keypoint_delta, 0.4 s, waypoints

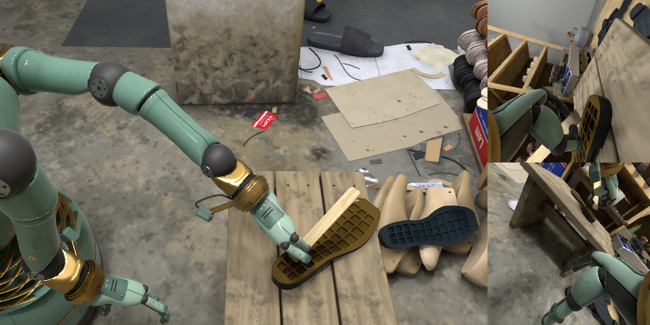R -182 745 368, 0 100 0, 100 0 -4, 81, tips 13 -10 103, 18 89 104, 3 90 105. L 94 655 429, 56 83 1, -46 31 83, 10, tips 14 -23 90, 15 -54 91, 5 -37 56. Camera 950, 0 72 69, 100 0 0

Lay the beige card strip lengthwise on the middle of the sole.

R500500499501501500501500500 L502506500498501496495503504t500498499i500504498m500500500
